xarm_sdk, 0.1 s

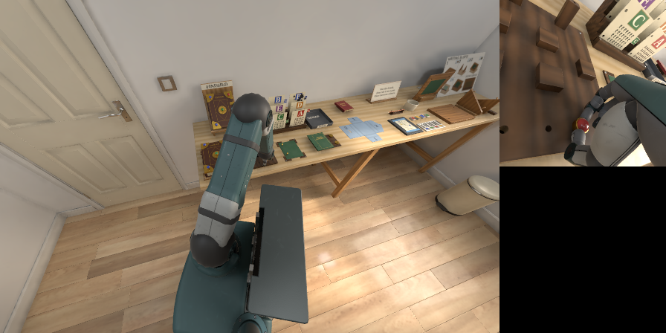R -59 -543 12, 0 0 -100, -24 -97 0, 7, tips 18 31 106, 19 61 107, 6 44 71. Base. Head -82 52. Camera -50 98 774, 9 -61 -79, -99 -14 0
arm.set_servo_cartesian([-59.2, -542.5, 12.0, -179.8, -0.1, -14.1])
arm.set_gripper_position(58)
arm.move_thumb(18.0, 30.9, 105.8)
arm.move_index(18.8, 61.0, 107.4)
arm.move_middle(6.2, 43.8, 71.4)
base.move(0.0, 0.0, 0.0)
head.move(-81.9, 51.9)

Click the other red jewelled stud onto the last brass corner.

arm.set_servo_cartesian([-59.2, -542.6, 12.1, -179.8, 0.0, -14.2])
arm.set_gripper_position(0)
arm.move_thumb(18.0, 39.6, 102.7)
arm.move_index(19.3, 50.9, 103.2)
arm.move_middle(6.2, 43.8, 68.4)
head.move(-81.8, 51.9)
